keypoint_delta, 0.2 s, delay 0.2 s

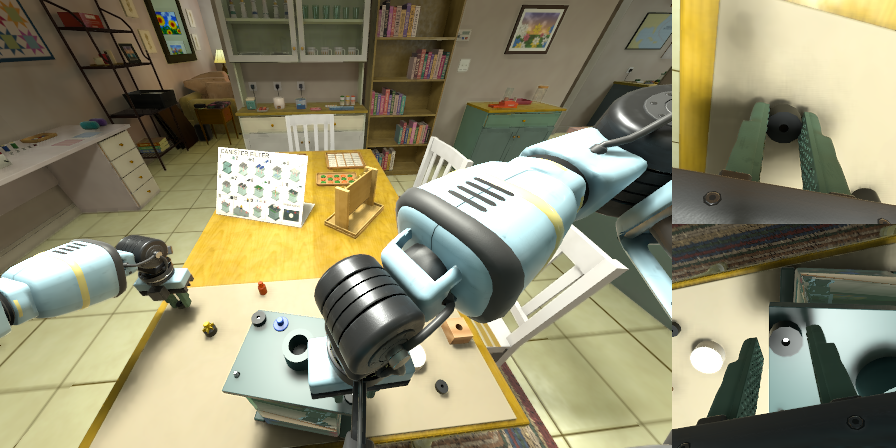R 26 382 102, 0 100 0, -99 0 -12, 34. L -447 580 364, 0 100 0, 100 0 9, 24. Base. Camera 618, 0 62 78, 100 0 0

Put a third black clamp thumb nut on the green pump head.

R561496537495500515504500484 L547422462475501502523501500 B500500500
